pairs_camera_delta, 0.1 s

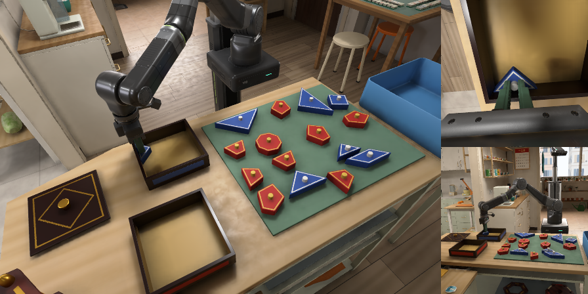R -256 0 816, 6 69 72, 45 63 -64, 12. Base. Camera 616, -6 -69 -72

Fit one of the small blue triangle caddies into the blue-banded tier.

position x=+0 y=+0 z=+0 rotation rx=-0.1 ry=-0.1 rz=+0.0 grip=+14 | base forward=+0 left=+0 turn_left=+0.0
